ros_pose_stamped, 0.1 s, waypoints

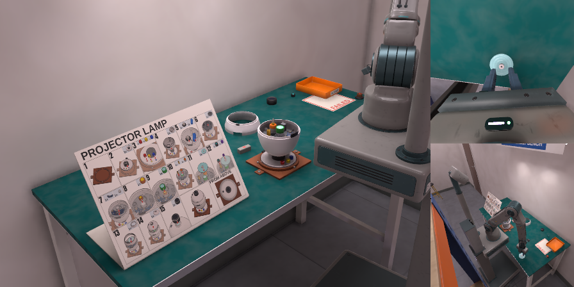R 188 -301 50, -1 0 -100, 12 -99 0, 27. Base. Camera -411 1208 790, 61 -63 -48, -74 -67 -5
pose: {position: {x: 0.1876, y: -0.3010, z: 0.0496}, orientation: {x: 0.998, y: 0.063, z: -0.003, w: 0.000}}
gripper: {position: 0.0269}
base: {forward: 0.0000, left: 0.0000, turn_left: 0.000}

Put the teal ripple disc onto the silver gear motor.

pose: {position: {x: 0.1887, y: -0.2991, z: 0.0425}, orientation: {x: 0.998, y: 0.061, z: -0.005, w: 0.000}}
